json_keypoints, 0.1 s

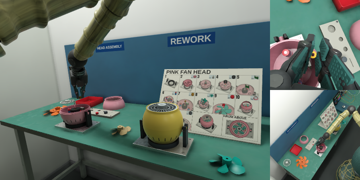R 710 160 166, 32 48 -82, 83 -56 0, 12. Base. Camera 84 -605 366, 82 53 -21, 53 -85 -7
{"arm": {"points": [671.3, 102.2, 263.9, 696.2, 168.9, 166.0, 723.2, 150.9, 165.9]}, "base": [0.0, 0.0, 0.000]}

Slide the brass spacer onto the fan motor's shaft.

{"arm": {"points": [626.4, 95.3, 279.8, 663.2, 154.9, 181.8, 678.8, 141.8, 181.8]}}
